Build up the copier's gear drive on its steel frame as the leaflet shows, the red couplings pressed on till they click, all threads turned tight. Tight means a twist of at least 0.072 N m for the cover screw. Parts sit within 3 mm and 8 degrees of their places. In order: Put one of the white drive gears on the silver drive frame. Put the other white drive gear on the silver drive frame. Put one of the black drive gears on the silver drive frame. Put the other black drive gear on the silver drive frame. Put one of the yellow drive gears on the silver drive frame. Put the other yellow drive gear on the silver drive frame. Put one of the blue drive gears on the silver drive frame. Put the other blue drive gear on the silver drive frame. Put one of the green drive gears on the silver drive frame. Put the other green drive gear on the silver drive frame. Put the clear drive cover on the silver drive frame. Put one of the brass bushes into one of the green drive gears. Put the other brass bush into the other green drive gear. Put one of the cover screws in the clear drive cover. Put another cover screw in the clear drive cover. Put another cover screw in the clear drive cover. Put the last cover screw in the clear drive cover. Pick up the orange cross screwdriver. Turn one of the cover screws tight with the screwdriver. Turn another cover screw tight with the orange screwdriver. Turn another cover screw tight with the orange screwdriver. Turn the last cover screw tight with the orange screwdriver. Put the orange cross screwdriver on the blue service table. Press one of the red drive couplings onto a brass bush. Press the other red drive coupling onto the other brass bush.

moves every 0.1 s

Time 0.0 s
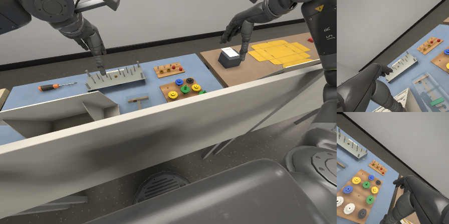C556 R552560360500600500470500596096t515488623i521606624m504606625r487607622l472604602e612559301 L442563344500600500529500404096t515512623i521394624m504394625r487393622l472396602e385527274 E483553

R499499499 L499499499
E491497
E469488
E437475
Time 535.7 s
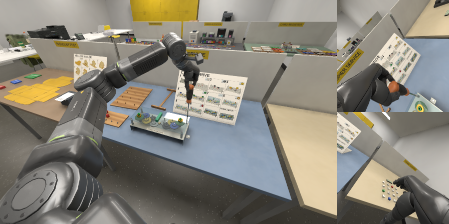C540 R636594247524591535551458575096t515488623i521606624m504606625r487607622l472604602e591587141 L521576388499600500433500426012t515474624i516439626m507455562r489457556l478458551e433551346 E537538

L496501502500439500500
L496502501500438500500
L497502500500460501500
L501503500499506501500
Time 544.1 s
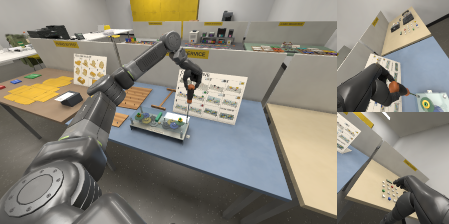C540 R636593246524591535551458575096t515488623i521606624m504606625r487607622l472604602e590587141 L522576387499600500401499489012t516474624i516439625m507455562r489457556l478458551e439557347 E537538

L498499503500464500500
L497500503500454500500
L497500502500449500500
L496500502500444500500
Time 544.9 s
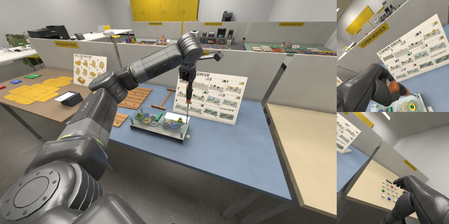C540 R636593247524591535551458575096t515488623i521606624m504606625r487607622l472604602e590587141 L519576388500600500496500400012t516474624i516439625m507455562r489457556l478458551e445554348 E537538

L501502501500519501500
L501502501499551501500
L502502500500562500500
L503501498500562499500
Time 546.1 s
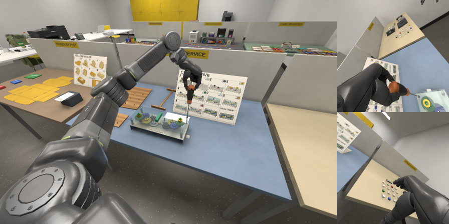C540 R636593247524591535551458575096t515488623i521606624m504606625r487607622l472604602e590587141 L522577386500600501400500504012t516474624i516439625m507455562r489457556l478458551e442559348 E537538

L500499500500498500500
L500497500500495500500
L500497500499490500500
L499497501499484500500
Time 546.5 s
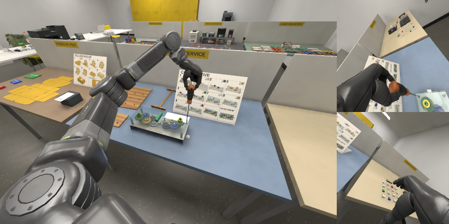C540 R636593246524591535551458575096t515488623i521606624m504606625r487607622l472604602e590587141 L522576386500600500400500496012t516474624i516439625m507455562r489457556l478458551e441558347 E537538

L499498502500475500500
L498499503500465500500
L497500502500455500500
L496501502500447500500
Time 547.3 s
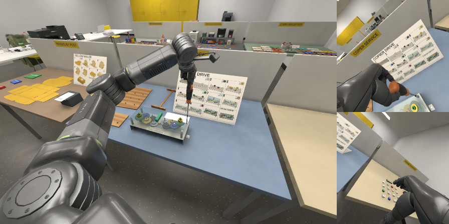C540 R636593247524591535551458575096t515488623i521606624m504606625r487607622l472604602e590587141 L520576388500600499477500403012t516474624i516439625m507455562r489457556l478458551e441556348 E537538

L498502500500476501500
L502502501500523501500
L502502501500553500500
L502501500500563500500
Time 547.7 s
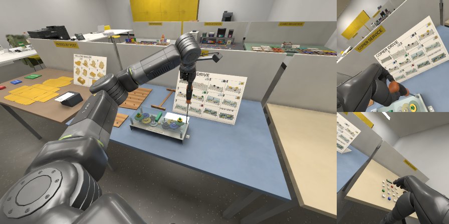C540 R636594247524591535551458575096t515488623i521606624m504606625r487607622l472604602e590587141 L520577388499600500467500405012t516474624i516439625m507455562r489457556l478458551e440557348 E537538

L503501498500562500500
L504501498500560499500
L504501497499558499500
L503501497499558499500
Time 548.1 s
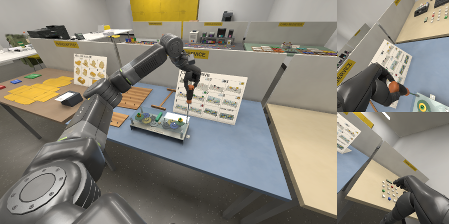C540 R636593247524591535551458575096t515488623i521606624m504606625r487607622l472604602e591587141 L521577387499600501408499461012t516474624i516440625m507455562r489457556l478458551e437560347 E537538

L503500497500547498500
L502498498
L500497500500502500500
L499497501499490500500
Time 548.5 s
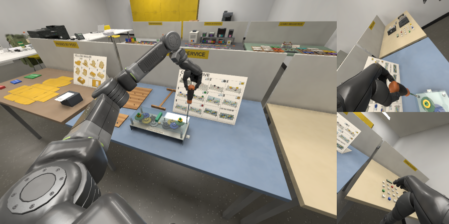C540 R636593246524591535551458575096t515488623i521606624m504606625r487607622l472604602e590587141 L522576386500600501400500499012t516474624i516439625m507455562r489457556l478458551e442560347 E537538

L498498501499481500500
L498499501500471500500
L498499502500461500500e482495497
L497500503500452500500
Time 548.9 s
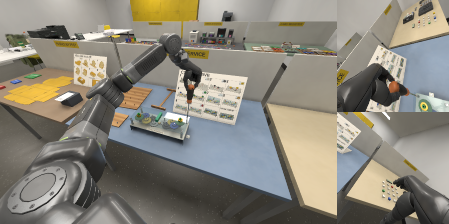C540 R636593246524591535551458575096t515488623i521606624m504606625r487607622l472604602e590587141 L522576387499600500408499462012t516474624i516439625m507455562r489457556l478458551e437559347 E537538

L496500503500447500500e494488499
L496500502500442500500
L495501501500438500500
L496501500500438500500
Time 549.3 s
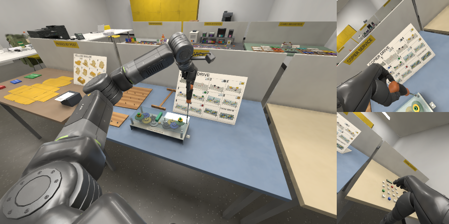C540 R636593246524591535551458575096t515488623i521606624m504606625r487607622l472604602e591587141 L520576388500600499463499407012t516474624i516440625m507455562r489457556l478458551e439555347 E537538

L497502500500449500500
L500502500500491501500
L502501501500534501500
L501501501500557500500
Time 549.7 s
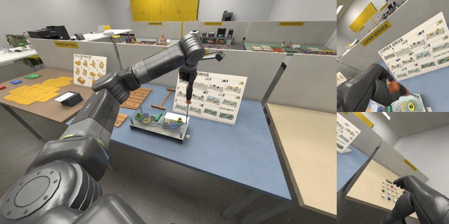C540 R636594247524591535551458575096t515488623i521606624m504606625r487607622l472604602e590587141 L519576388499600500482500402012t516474624i516439625m507455562r489457556l478458551e442555348 E537538

L502501500500563499500
L504501498500562499500
L505501497500560499500
L504501497500558499500
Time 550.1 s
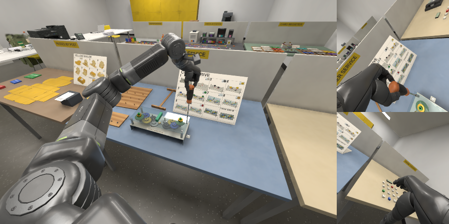C540 R636593246524591535551458575096t515488623i521606624m504606625r487607622l472604602e591587141 L521577387499600500414499449012t516474624i516440625m507455562r489457556l478458551e436559347 E537538

L503501497499557499500
L502499498499541498500
L501497499500518498500
L500497500500498499500
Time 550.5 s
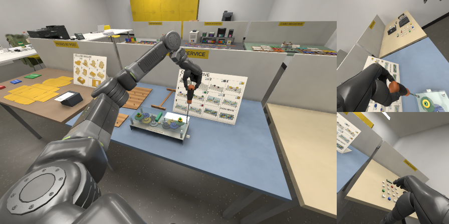C540 R636593246524591535551458575096t515488623i521606624m504606625r487607622l472604602e590587141 L522576386500600500400500501012t516474624i516439625m507455562r489457556l478458551e442560347 E537538

L499497501500487500500
L498498501500477500500e486497498
L498499502500468500500
L497500503500459500500
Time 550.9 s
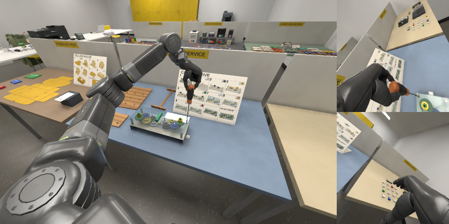C540 R636593247524591535551458575096t515488623i521606624m504606625r487607622l472604602e590587141 L522576387499600500404499471012t516474624i516440625m507455562r489457556l478458551e438559347 E537538

L497500503500451500500e489492498
L496500502500445500500
L495501501500441500500
L496501501500438500500e526490504
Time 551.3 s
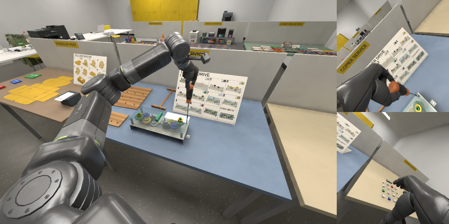C540 R636593246524591535551458575096t515488623i521606624m504606625r487607622l472604602e591587141 L520576388499600500448499414012t516474624i516440625m507455562r489457556l478458551e437556347 E537538

L496502500500437500500e535489504
L497502500500459500500
L501502500500505500500
L502502501499543501500
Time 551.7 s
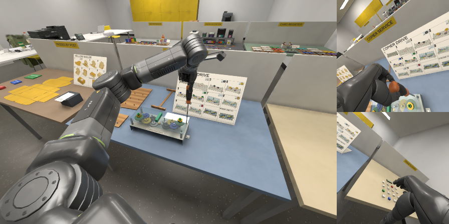C540 R636594247524591535551458575096t515488623i521606624m504606625r487607622l472604602e590587141 L519577388500600500495500400012t516474624i516440625m507455562r489457556l478458551e444554348 E537538

L502501500500560500500
L502501499500563500500
L504501498500561499500
L505501498500559499500
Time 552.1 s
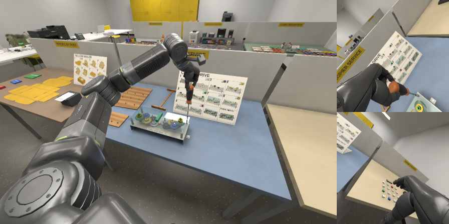C540 R636593247524591535551458575096t515488623i521606624m504606625r487607622l472604602e591587141 L521577387499600500422499437012t516475624i516440625m507455562r489457556l478458551e436557347 E537538

L504501498500558499500t501489498i501508498
L503501497500554499500
L501501497499535498500
L501501498499515498500
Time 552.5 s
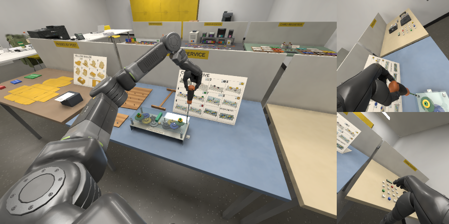C540 R636594247524591535551458575096t515488623i521606624m504606625r487607622l472604602e590587141 L522577386500600501400500500012t516473624i516438625m507455562r489457556l478458551e441559347 E537538

hold
L499501500500501500500
hold
L500500500500499500500
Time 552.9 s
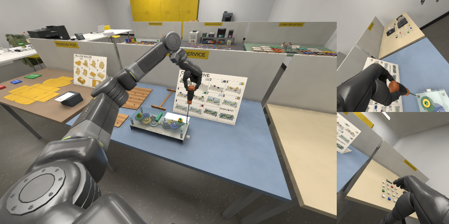C540 R636594247524591535551458575096t515488623i521606624m504606625r487607622l472604602e590587141 L522577386500600501400500503012t516473624i516438626m507455562r489457556l478458551e442559348 E537538

L500498500499497500500
L500497501499493500500
L499497501500489500500t500491498i501511497
L499498501500480500500
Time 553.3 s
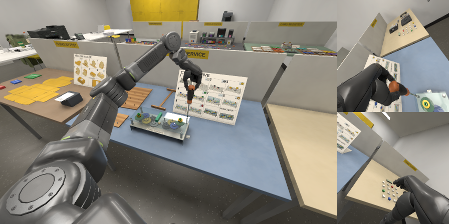C540 R636594246524591535551458575096t515488623i521606624m504606625r487607622l472604602e590587141 L522576386499600500400499494012t516473625i516438626m507455562r489457556l478458551e441559347 E537538

L498499502500470500500
L497499503500459500500
L496500503500450500500
L497500502500444500500
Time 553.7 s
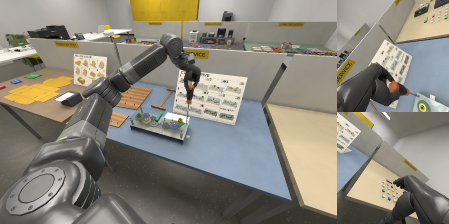C540 R636594247524591535551458575096t515488623i521606624m504606625r487607622l472604602e590587141 L521577388499600500417499444012t516474625i516439626m507455562r489457556l478458551e435558346 E537538

L496501501500440500500
L496501501500438500500
L495502501500437500500
L497502500500455501500
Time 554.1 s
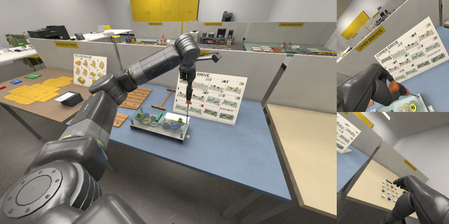C540 R636594247524591535551458575096t515488623i521606624m504606625r487607622l472604602e590587141 L519577388501600500488500401012t515474625i515439626m507455562r489457556l478458551e444556348 E537538

L500502500500500501500
L502502501499540501500
L502502500499560500500
L502501499500563500500
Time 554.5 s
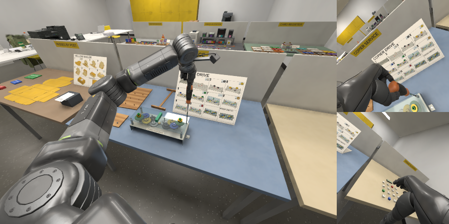C540 R636594247524591535551458575096t515488623i521606624m504606625r487607622l472604602e590587141 L520577388499600499458499409012t515474625i515439626m507455562r489457556l478458551e439558347 E537538

L503501498500562499500
L504501498500559499500
L504501497500558499500
L503501497500555499500
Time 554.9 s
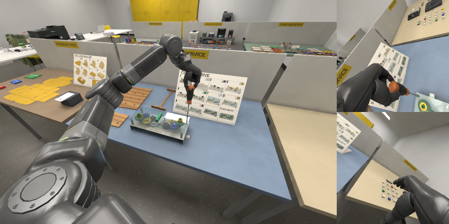C540 R636594247524591535551458575096t515488623i521606624m504606625r487607622l472604602e590587141 L522577387499600501405499470012t515474625i515439626m507455562r489457556l478458551e438561347 E537538

L502499498499536499500
L501497499499513499500
L500497500500495499500
L498497501500486499500
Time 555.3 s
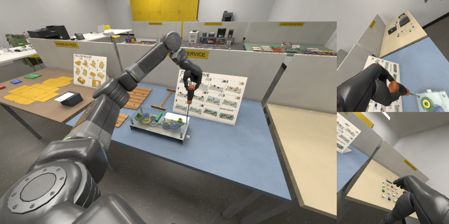C540 R636594246524591535551458575096t515488623i521606624m504606625r487607622l472604602e590587141 L522577386500600501400500497012t515474625i515439626m507455562r489457556l478458551e442561347 E537538

L498499501500476500500e485498498
L498499502500466500500
L497499503500456500500
L496500503500449500500e492491499
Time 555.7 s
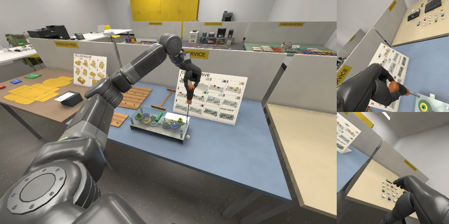C540 R636593246524591535551458575096t515488623i521606624m504606625r487607622l472604602e590587141 L521576387499600500411499454012t515474625i515439626m507455562r489457556l478458551e436560346 E537538

L496501502500444500500e502487501
L496501501500440500500
L496501500500439500500
L496502500500438500500
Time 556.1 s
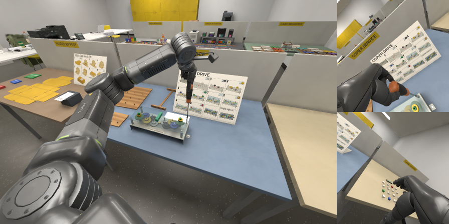C540 R636593246524591535551458575096t515488623i521606624m504606625r487607622l472604602e591587141 L520576388500600500472500404012t515474625i515439626m507455562r489457556l478458551e440555347 E537538

L497502500500467500500
L501502500499514501500
L502502501499549501500
L502502500499561500500
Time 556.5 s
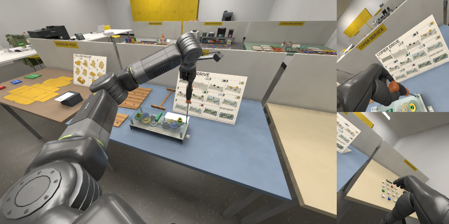C540 R636593246524591535551458575096t515488623i521606624m504606625r487607622l472604602e590587141 L520576388499600500471499404012t515474625i515439626m507455562r489457556l478458551e440556347 E537538

L503501499500562499500
L504501498500560499500
L504501498500559499500
L504501497499558499500
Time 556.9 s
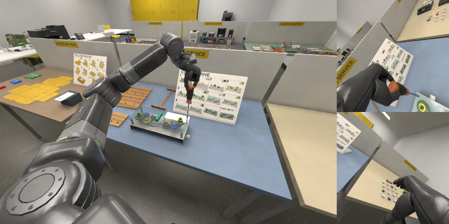C540 R636593246524591535551458575096t515488623i521606624m504606625r487607622l472604602e591587141 L521576387499600501410499457012t515474625i515439626m507455562r489457556l478458551e436559347 E537538

L503500497499551499500
L502499497500529499500
L500497499500506499500
L499497500500491499500
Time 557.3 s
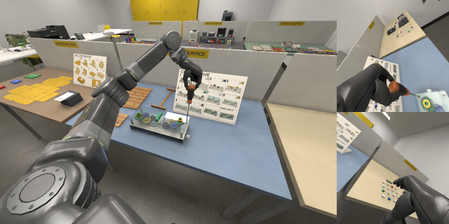C540 R636593246524591535551458575096t515488623i521606624m504606625r487607622l472604602e590587141 L522576386500600501400500501012t515474625i515439626m507455562r489457556l478458551e442560347 E537538

L498497501500482500500e488497498
L498499502500472500500
L498499503500463500500
L497501502500454500500
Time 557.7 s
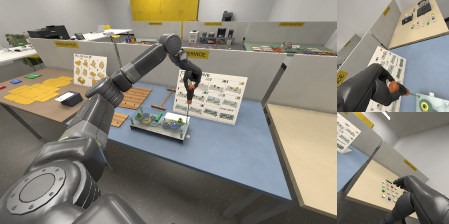C540 R636593246524591535551458575096t515488623i521606624m504606625r487607622l472604602e590587141 L522577387499600501407499464012t515474625i515439626m507455562r489457556l478458551e437559347 E537538

L497500502500448500500t500490498e494489499
L496500502500443500500
L495501502500439500500
L495501501500438500500
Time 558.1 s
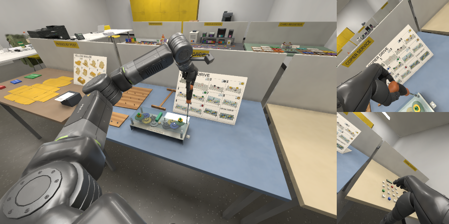C540 R636593247524591535551458575096t515488623i521606624m504606625r487607622l472604602e591587141 L520577388499600500459500409012t515474625i515439626m507455562r489457556l478458551e438555347 E537538

L496502500500443500500e536492504
L499502500500481500500e511496501
L502502500499527500500
L502502501499555500500
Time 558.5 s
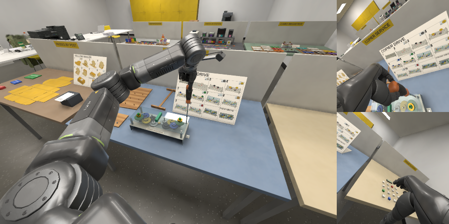C540 R636594247524591535551458575096t515488623i521606624m504606625r487607622l472604602e590587141 L519577388500600500486500401012t514474625i515439626m507455562r489457556l478458551e442554348 E537538

L502502500499563500500
L503501498500562500500
L505501498500560499500
L504501498500558499500
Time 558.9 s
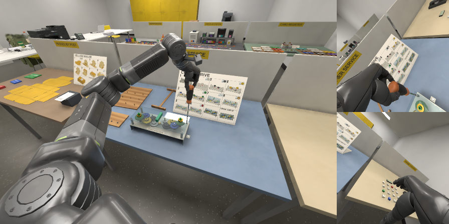C540 R636593247524591535551458575096t515488623i521606624m504606625r487607622l472604602e591587141 L521577387498600500417499445012t515474625i515439626m507455562r489457556l478458551e435558347 E537538

L503501497499558499500
L502501497499546498500
L502501498499525498500
L500501499500508499500
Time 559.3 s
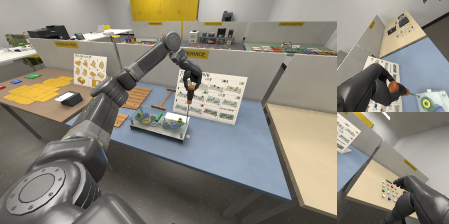C540 R636593246524591535551458575096t515488623i521606624m504606625r487607622l472604602e590587141 L522577386500600501400500502012t514474625i515439626m507455562r489457556l478458551e442559347 E537538

hold
hold
L500499500499498500500
L500497501499495500500
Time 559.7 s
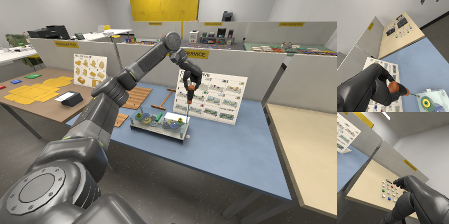C540 R636593246524591535551458575096t515488623i521606624m504606625r487607622l472604602e590587141 L522577386500600501400500503012t514474625i515439626m507455562r489457556l478458551e442559348 E537538

L500497501500490500500
L499497501500485499500
L498498502500475499500
L497499503500465500500
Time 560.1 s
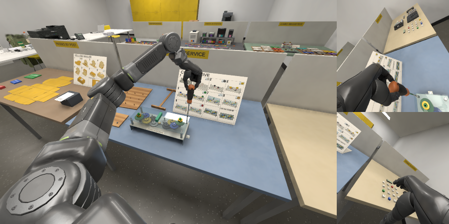C540 R636593246524591535551458575096t515488623i521606624m504606625r487607622l472604602e590587141 L522576387500600500402500481012t514474625i515439626m507455562r489457556l478458551e438559347 E537538

L497500502500455501500
L497500502500447500500
L496500502500442500500
L496500502500438500500
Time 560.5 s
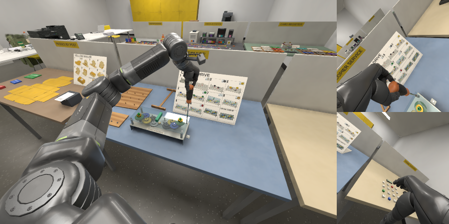C540 R636593246524591535551458575096t515488623i521606624m504606625r487607622l472604602e591587141 L521577388499600500438499422012t514474625i515439626m507455562r489457556l478458551e436558347 E537538

L495501501500437500500
L496502500500440500500
L498502500500476500500
L502501500500524501500e486501499
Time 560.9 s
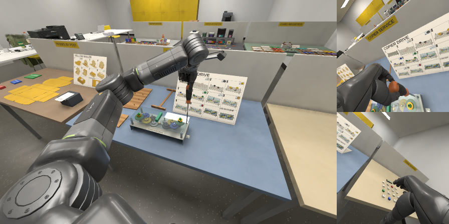C540 R636594247524591535551458575096t515488623i521606624m504606625r487607622l472604602e590587141 L519577388500600500502500400012t514474625i515439626m507455562r489457556l478458551e446556348 E537538

L502501500499554501500t502490497
L502501500499561500500
L503501499500561499500
L504501498500560499500
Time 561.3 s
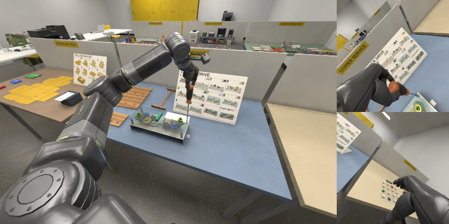C540 R636593246524591535551458575096t515488623i521606624m504606625r487607622l472604602e591587141 L521576388499600500431499428012t515474624i515439626m507455562r489457556l478458551e436558347 E537538

L504501497500559499500
L503501497499557499500
L503500497499546499500
L501498498500523499500
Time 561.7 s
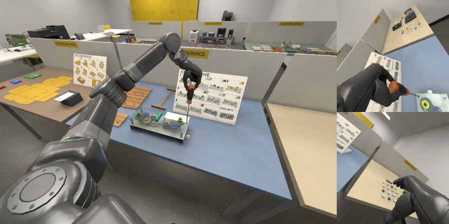C540 R636593246524591535551458575096t515488623i521606624m504606625r487607622l472604602e590587141 L522577386500600500400500496012t516474624i515439626m507455562r489457556l478458551e441560347 E537538

L500496500500502499500
L498497501500490500500
L498498501500481500500
L498499501500471500500
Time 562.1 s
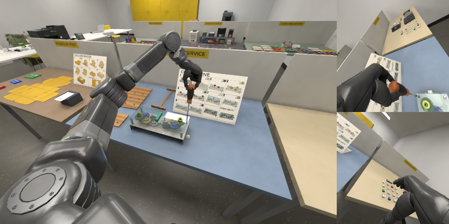C540 R636593246524591535551458575096t515488623i521606624m504606625r487607622l472604602e590587141 L522576387500600501401500487012t515474624i515439626m507455562r489457556l478458551e440560347 E537538

L498499502500461500500
L497500503500452500500e488491498
L496500503500447500500
L495500502500441500500
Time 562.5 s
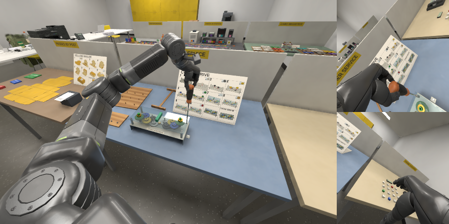C540 R636593246524591535551458575096t515488623i521606624m504606625r487607622l472604602e591587141 L521577388499600500427500431012t515474624i515439626m507455562r489457556l478458551e435558346 E537538

L496501501500438500500e523490504
L496501500500438500500e534489505
L496501499500449500500e532491503
L499502500499491501500
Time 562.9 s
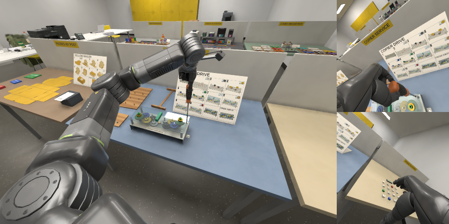C540 R636593246524591535551458575096t515488623i521606624m504606625r487607622l472604602e590587141 L519577388500600500501500400012t515474624i515439626m507455562r489457556l478458551e445554348 E537538

L502501501499534501500
L502501501499557500500
L502501499500563500500
L503501498500561499500
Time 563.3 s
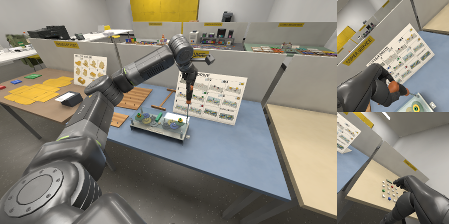C540 R636594247524591535551458575096t515488623i521606624m504606625r487607622l472604602e591587141 L521577388499600500442499419012t516474624i515439626m507455562r489457556l478458551e437558347 E537538

L504501497500559499500
L504501497499558499500
L503500497499557499500
L502499497500541499500
